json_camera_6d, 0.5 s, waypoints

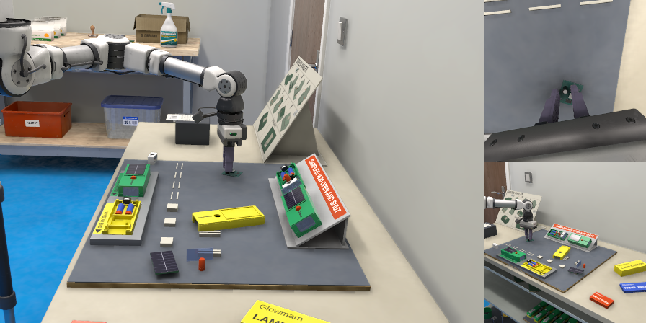R -39 11 1421, -5 94 33, -20 -34 92, 21. Base. Camera 1346, 5 -94 -33
{"arm": {"position": [-0.039, 0.011, 1.421], "rotation": [-0.979, 0.020, -0.204, -0.199, -0.335, 0.921], "gripper": 0.021}, "base": [0.000, 0.000, 0.000]}

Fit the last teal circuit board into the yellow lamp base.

{"arm": {"position": [-0.040, 0.015, 1.423], "rotation": [-0.978, 0.020, -0.205, -0.200, -0.336, 0.920], "gripper": 0.007}, "base": [0.000, 0.000, 0.000]}
